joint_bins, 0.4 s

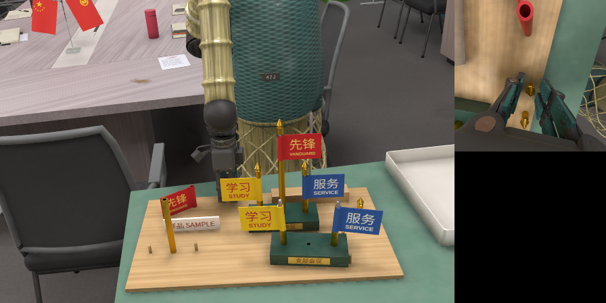R joints 142 -8 5 117 8 -25 95, 650 -128 37, 0 0 -100, -100 5 0, 30. Torso joints 558. Base. Camera 1744 -5 765, -87 -9 -48, -6 99 -8

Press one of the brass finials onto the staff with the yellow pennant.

128 128 128 128 128 128 128 0 128 128 128 128
